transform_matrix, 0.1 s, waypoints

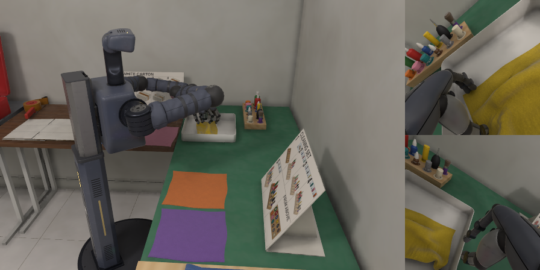R 501 42 123, 21 3 -98, 82 -55 16, 29, tips 12 16 124, 22 42 123, 4 78 125, -10 43 57, -22 42 51. L 646 221 19, -1 -2 -100, -86 50 -1, 68, tips 15 0 124, 24 -83 126, 6 -85 125, -10 -40 66, -22 -39 60. Base. Camera -289 -1351 842, 44 78 -45, 87 -49 -1
right matrix: 0.537 0.817 0.212 0.501 0.832 -0.554 0.030 0.042 0.142 0.160 -0.977 0.123; gripper: 0.029; thumb: 0.012 0.016 0.124; index: 0.022 0.042 0.123; middle: 0.004 0.078 0.125; ring: -0.010 0.043 0.057; little: -0.022 0.042 0.051
left matrix: -0.502 -0.865 -0.005 0.646 -0.865 0.502 -0.019 0.221 0.020 -0.005 -1.000 0.019; gripper: 0.068; thumb: 0.015 0.000 0.124; index: 0.024 -0.083 0.126; middle: 0.006 -0.085 0.125; ring: -0.010 -0.040 0.066; little: -0.022 -0.039 0.060
base: 0.000 0.000 0.000

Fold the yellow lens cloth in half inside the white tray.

right gripper: 0.027; thumb: 0.012 0.015 0.124; index: 0.023 0.044 0.123; ring: -0.011 0.043 0.056
left matrix: -0.503 -0.864 -0.015 0.643 -0.864 0.503 -0.027 0.224 0.031 -0.001 -1.000 0.018; gripper: 0.037; thumb: 0.016 -0.024 0.123; index: 0.023 -0.074 0.125; middle: 0.006 -0.074 0.123; ring: -0.010 -0.040 0.063; little: -0.021 -0.040 0.057
